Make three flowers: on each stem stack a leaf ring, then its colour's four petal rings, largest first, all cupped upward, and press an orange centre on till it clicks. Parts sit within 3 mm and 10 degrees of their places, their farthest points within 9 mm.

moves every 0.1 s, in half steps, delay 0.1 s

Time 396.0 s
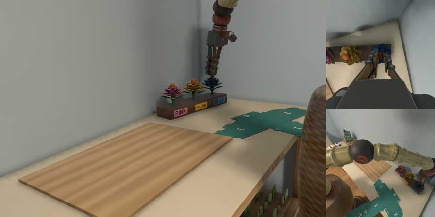C515 R553550592486598516575500566016e587446485

R501552494
hold
hold
R501534494
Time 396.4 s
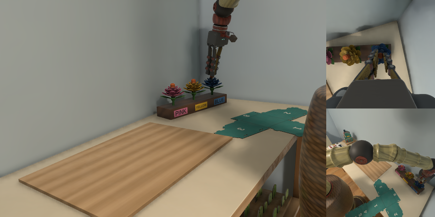C515 R553550592486597517575499566016e586447486

R501516494
R501506494
R502498492
R502496492
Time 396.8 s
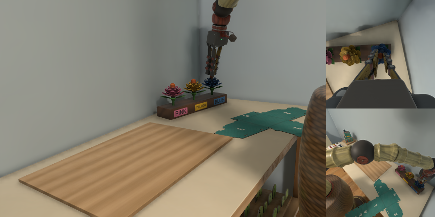C515 R553550593486598516575500566016e586447486

hold
hold
R502492492
R500486496
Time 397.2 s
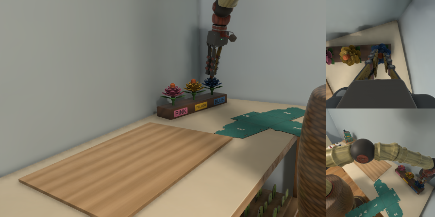C515 R553550592486598516575500566016e587445485

R496478500
R493476501
R492480502
R494484503
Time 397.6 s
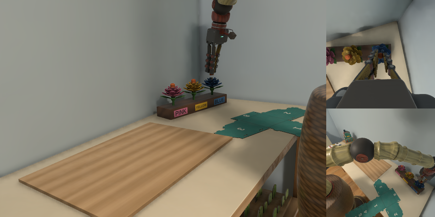C515 R552547593486598516575500566016e586444485

hold
R499492497
hold
hold
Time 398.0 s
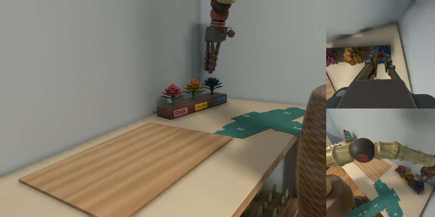C515 R551545594487598516575500566016e586444485

hold
hold
R498496495
hold
R498496495
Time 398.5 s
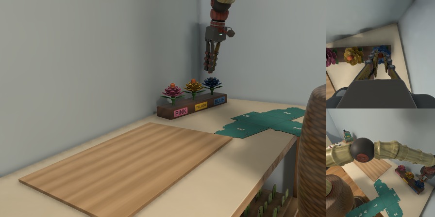C515 R551545593486598516575500566016e586444485

hold
R500496496
hold
R503498495
R504502493502500501500
R506504489504500500500
